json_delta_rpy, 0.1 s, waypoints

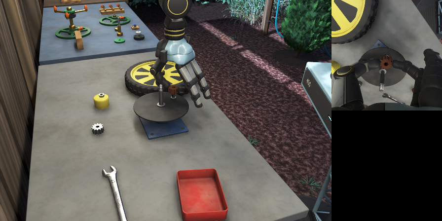R 574 -73 96, -1 0 -100, -90 44 1, 28, tips 0 -28 158, 30 104 172, 0 23 160, -30 105 171. Camera 497 767 563, 10 -83 -54, -99 -12 0

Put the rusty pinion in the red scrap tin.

{"arm": {"position": {"x": -3.3, "y": 11.0, "z": 30.1}, "rotation": {"roll": 0.0, "pitch": 0.1, "yaw": -0.2}, "grip": 0.09, "thumb": {"thumb_x": 0.0, "thumb_y": 14.8, "thumb_z": -7.3}, "index": {"index_x": 0.0, "index_y": -5.0, "index_z": 2.2}, "middle": {"middle_x": 0.0, "middle_y": -23.3, "middle_z": -12.6}, "ring": {"ring_x": 0.0, "ring_y": -5.0, "ring_z": 2.4}}}
